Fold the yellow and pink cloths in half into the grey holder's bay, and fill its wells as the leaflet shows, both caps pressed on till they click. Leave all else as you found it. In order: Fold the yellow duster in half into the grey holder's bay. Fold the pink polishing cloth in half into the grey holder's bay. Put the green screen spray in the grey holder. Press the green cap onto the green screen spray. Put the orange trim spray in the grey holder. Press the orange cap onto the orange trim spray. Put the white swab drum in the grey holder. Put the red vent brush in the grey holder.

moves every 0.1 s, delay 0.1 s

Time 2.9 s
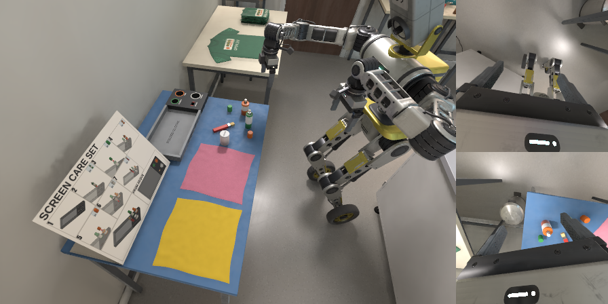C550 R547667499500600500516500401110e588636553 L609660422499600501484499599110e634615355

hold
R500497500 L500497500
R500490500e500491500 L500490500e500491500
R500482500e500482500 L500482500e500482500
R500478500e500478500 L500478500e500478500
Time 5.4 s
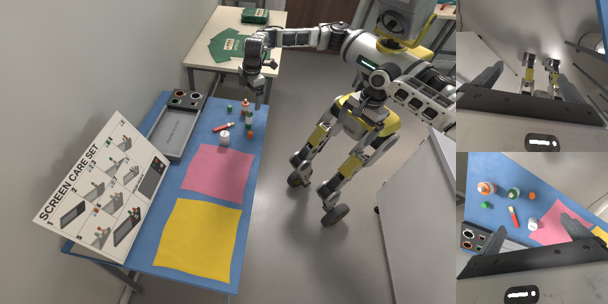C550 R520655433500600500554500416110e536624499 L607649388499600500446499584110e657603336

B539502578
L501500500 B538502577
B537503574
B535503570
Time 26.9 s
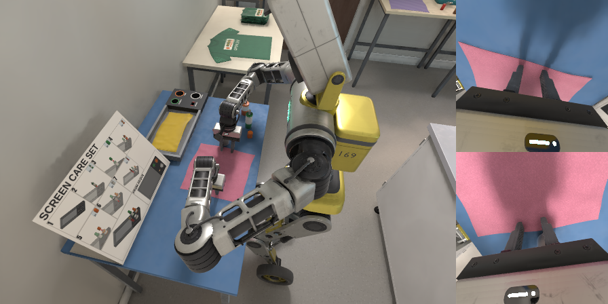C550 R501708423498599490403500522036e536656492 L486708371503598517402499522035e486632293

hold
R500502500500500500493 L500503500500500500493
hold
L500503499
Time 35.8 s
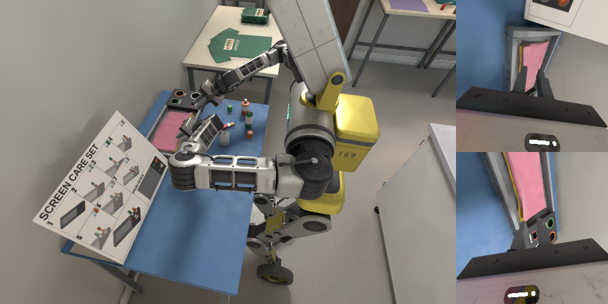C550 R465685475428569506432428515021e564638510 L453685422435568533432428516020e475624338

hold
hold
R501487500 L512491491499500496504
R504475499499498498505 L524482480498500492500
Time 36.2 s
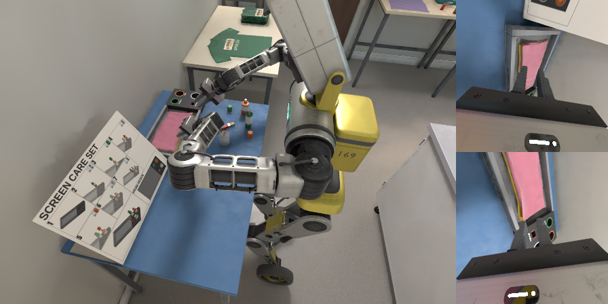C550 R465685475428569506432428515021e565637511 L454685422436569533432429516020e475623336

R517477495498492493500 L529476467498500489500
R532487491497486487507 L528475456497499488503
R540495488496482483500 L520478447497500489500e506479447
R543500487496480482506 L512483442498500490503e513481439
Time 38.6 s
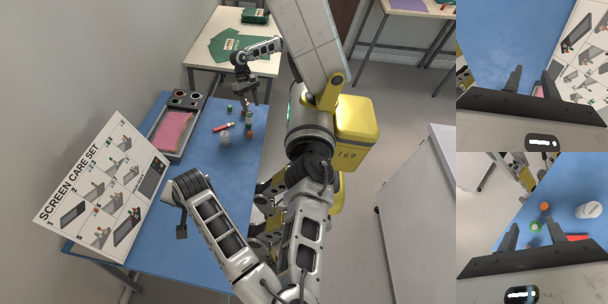C550 R528679460528588462420500440056e577626513 L468659330475593527407469521040e526618260

R497513501
R498518500
R500521500
R500522500
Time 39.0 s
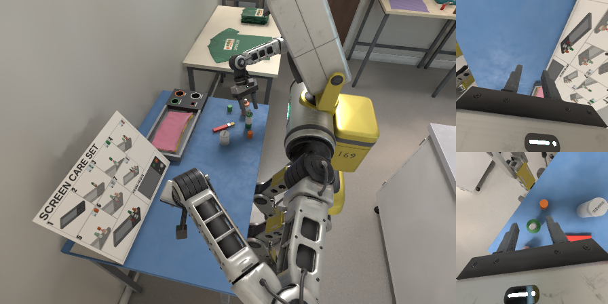C550 R527686460529588462420500440056e576628513 L468659330475593527407469521040e526618260

R500522500
R500519500
R500514501
R500508501
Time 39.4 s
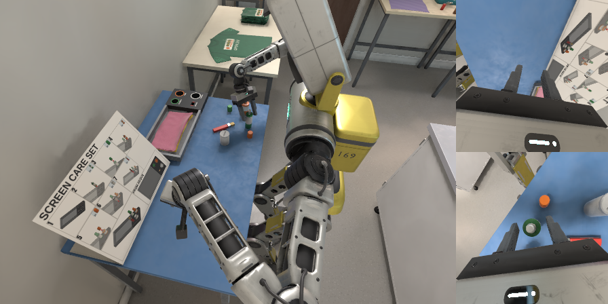C550 R527694460529588462420500440056e575630513 L468659330475593527407469521040e526618260

R500503500
hold
hold
R500500500500500500460
R500500500500500500460
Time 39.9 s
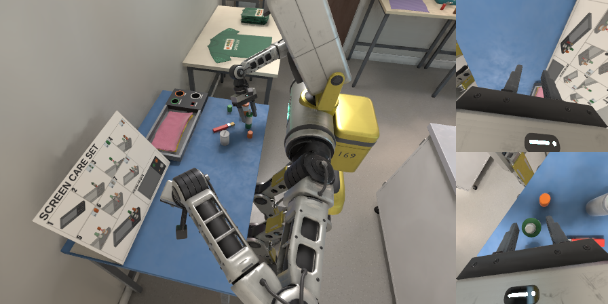C550 R527695460528588462420500440046e575631512 L468659330475593527407469521040e526618260

R500500500500500500460
R500500500500500500490
R500500500500500500490
R500500500500500500490
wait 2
R500493500
R500480500
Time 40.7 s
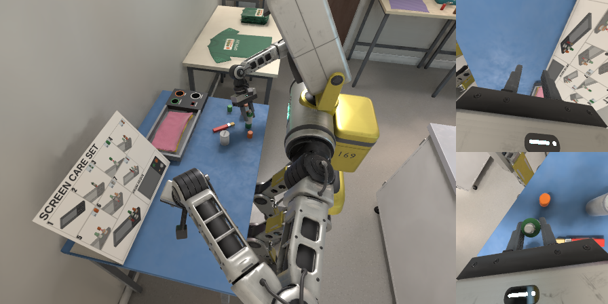C550 R527695460529588462420500440031e575630513 L468659330475593527407469521040e526618260

R495470501500504500500
R486466504500511500500
R476473508500518500500
R468488511500523500500e497496501
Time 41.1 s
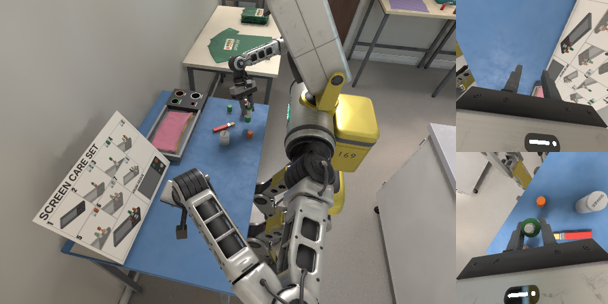C550 R523682461524588460414500449031e576627513 L468659330475593527407469521040e526618260

R464498513500526500500
R462500514500528500500
R463500514500528500500
R463500514500528501500
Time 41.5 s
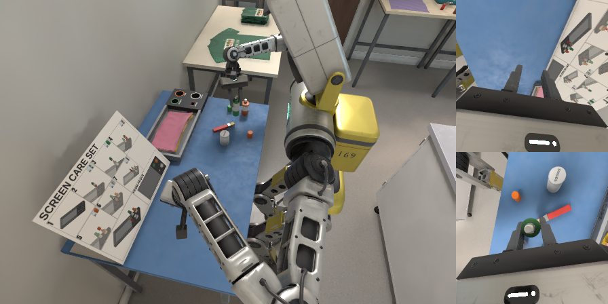C550 R507680467506588453401501488031e572628513 L468659330475593527407469521040e526618260

R462500514500528501500
R463500515500528500500
R463500516501528500500
R463499516501528501500
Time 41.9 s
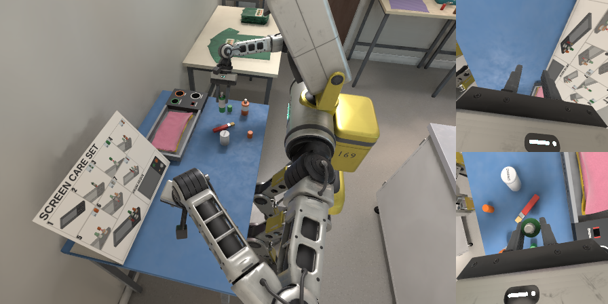C550 R491680474486588455405501530031e568630512 L468659330475593527407469521040e526618260

R463499515500528501500
R463500516500528500500
R463500517500528500500
R464500517501528501500e483501497
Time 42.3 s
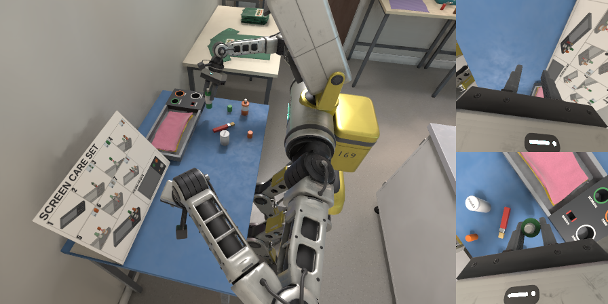C550 R474680481469588465426501567031e561632511 L468659330475593527407469521040e526618259

R465500517501527500500
R465499517500527500500
R465500517500528500500
R465500517501528500500
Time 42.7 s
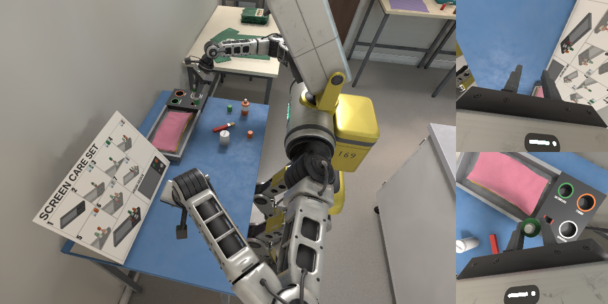C550 R458680489457588481461501592031e552633509 L468659330475593527407469521040e526618260

R465500518501528500500
R466499518501528501500
R467500518501528501500
R467502518501528500500
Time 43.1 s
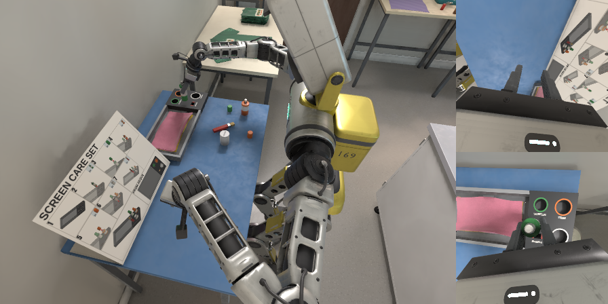C550 R443680497453588501503500600031e538634503 L468659330475593527407469521040e526618260

R474507514500523500500
R485513507500513500500
R495514503501505500500
R499509501
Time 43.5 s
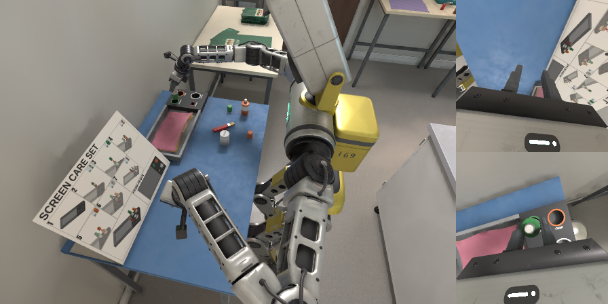C550 R433684501455588514530500595031e530636497 L468659330475593527407469521040e526618260

hold
R500500500500500500500
R500500500
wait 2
R500501499
R499502498
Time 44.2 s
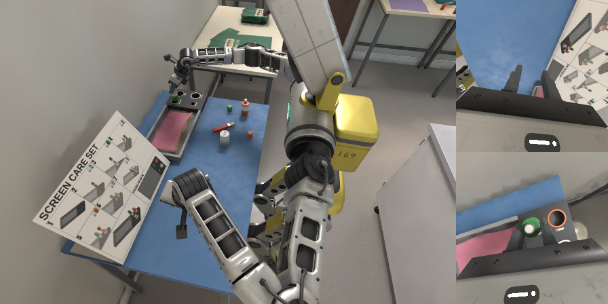C550 R433686502455588515531500595031e529636496 L468659330475593527407469521040e526618260

R498503498
R499503499
R500504500
R500505500
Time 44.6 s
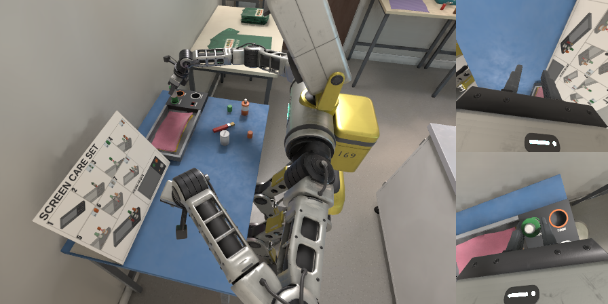C550 R432687501455588514531500595031e529637496 L468659330475593527407469521040e526618260

R500505500
R500505500
R500505500
R500505500
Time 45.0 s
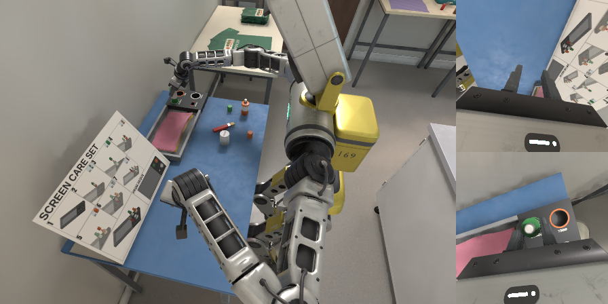C550 R432690501455588514531500595031e529638495 L468659330475593527407469521040e526618260

R500505500
R500505500
R500505500
R500504500
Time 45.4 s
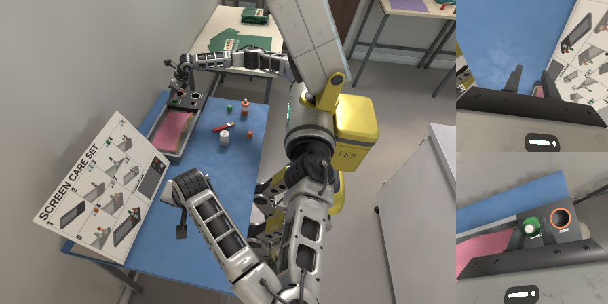C550 R432692501455588514531500595031e529639495 L468659330475593527407469521040e526618260

R500504500
R500505500
R500504500
hold
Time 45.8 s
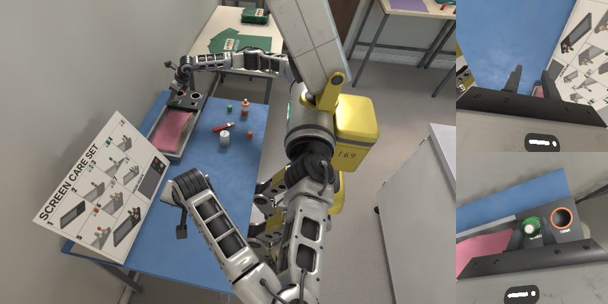C550 R432694501455588514531500595031e529640495 L468659330475593527407469521040e526618260

hold
R500501501500500500516
R500500501
R500499500
R500498500
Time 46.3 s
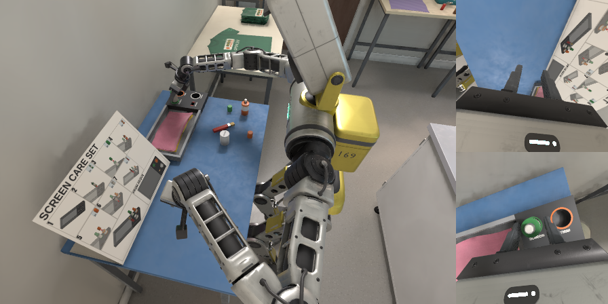C550 R432694501455588514531500595047e529640495 L468659330475593527407469521040e526618260

R500498500
R500498500
hold
hold
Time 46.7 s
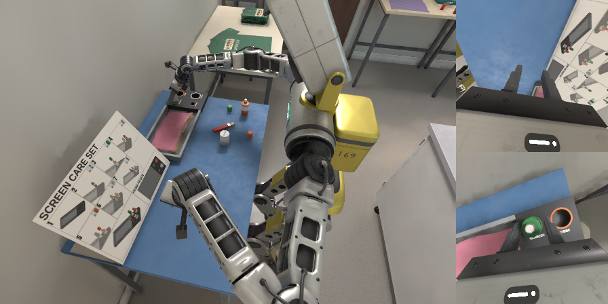C550 R432693501455588515531500595047e529639495 L468659330475593527407469521040e526618260

hold
R511500498500492500500
R523500496500484500500
R532500495500478500500
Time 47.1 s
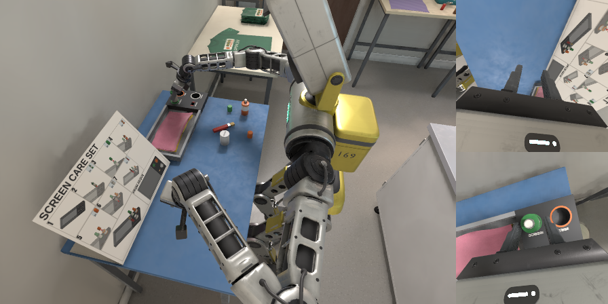C550 R437693500454588509519500598047e534639499 L468659330475593527407469521040e526618260

R537500493500474500500
R539501492499473499500
R540500492499473499500
R540500493500472500500
